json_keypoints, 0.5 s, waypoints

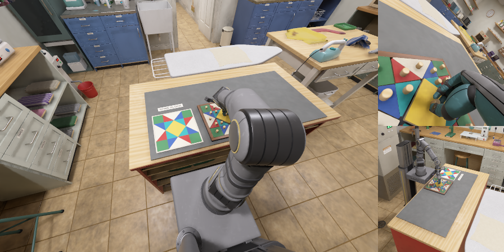R 406 -166 50, -1 -2 -100, 52 -85 1, 8, tips 13 28 104, 18 48 105, 3 49 105. Base. Head -14 54. Camera 10 141 574, 56 -14 -81, -25 -97 0
{"arm": {"points": [407.2, -163.9, 170.2, 398.5, -154.0, 50.1, 413.1, -177.8, 50.3], "thumb": [13.0, 28.0, 104.1], "index": [18.1, 48.3, 104.9], "middle": [3.4, 48.8, 105.1]}, "base": [0.0, 0.0, 0.000], "head": [-0.250, 0.951]}

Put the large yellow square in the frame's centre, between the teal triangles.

{"arm": {"points": [407.4, -164.3, 164.2, 399.4, -155.5, 44.1, 412.6, -177.1, 44.3], "thumb": [13.1, 29.2, 104.2], "index": [18.0, 47.5, 104.6], "middle": [3.5, 48.4, 105.4]}, "base": [-0.1, 0.0, 0.000]}
